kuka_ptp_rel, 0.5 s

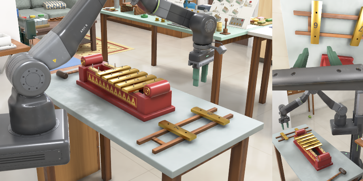R joints -18 55 58 0 67 70, 686 139 934, 0 1 -100, -78 -62 0, 48. Torso joints 476. Base. Camera 187 -1141 1441, 18 91 -37, 98 -19 -1

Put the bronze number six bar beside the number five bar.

PTP_REL {A1 3.58, A2 9.31, A3 -4.46, A4 0.20, A5 -4.56, A6 4.14}
